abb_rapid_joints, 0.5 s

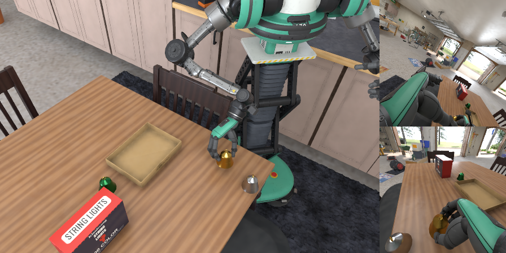R joints -3 52 -27 121 -4 -87 136, 415 -337 986, 52 7 -85, 12 -99 -1, 41, tips 15 19 124, 21 74 125, 4 75 125, -12 69 122, -28 72 109. L joints 29 30 -12 115 85 -61 43, 450 37 1322, -21 -92 -33, -96 26 -13, 96, tips 15 12 123, 21 -106 124, 4 -106 125, -13 -107 122, -28 -104 102. Torso joints 437. Camera 1047 -583 1836, -68 12 -72, 17 99 1
T_ROB_R: MoveAbsJ [-3.3,52.4,-26.7,121.3,-4.1,-87.4,136.3], vmax, fine, tool0;
T_ROB_R: g_MoveTo 41.1;
T_ROB_R: Set_thumb [15.2,18.8,124.1];
T_ROB_R: Set_index [21.3,74.5,125.2];
T_ROB_R: Set_middle [4.0,75.2,125.3];
T_ROB_R: Set_ring [-12.3,69.1,121.7];
T_ROB_R: Set_little [-27.8,71.8,109.2];
T_ROB_L: MoveAbsJ [29.0,29.8,-12.3,115.1,84.9,-61.3,43.2], vmax, fine, tool0;
T_ROB_L: g_MoveTo 96.0;
T_ROB_L: Set_thumb [15.0,12.0,123.1];
T_ROB_L: Set_index [21.1,-105.6,124.2];
T_ROB_L: Set_middle [4.0,-106.2,125.3];
T_ROB_L: Set_ring [-12.6,-106.9,121.5];
T_ROB_L: Set_little [-28.1,-104.4,102.2];
Set_torso [436.6];

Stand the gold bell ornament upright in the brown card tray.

T_ROB_R: MoveAbsJ [-5.8,55.8,-23.9,123.7,-1.6,-87.1,137.0], vmax, fine, tool0;
T_ROB_R: g_MoveTo 26.1;
T_ROB_R: Set_thumb [15.2,29.0,122.4];
T_ROB_R: Set_index [21.1,67.8,124.2];
T_ROB_R: Set_middle [4.1,70.5,124.3];
T_ROB_R: Set_ring [-12.4,69.5,121.7];
T_ROB_R: Set_little [-27.7,72.5,109.1];
T_ROB_L: MoveAbsJ [29.0,29.8,-12.4,115.2,84.8,-61.4,43.3], vmax, fine, tool0;
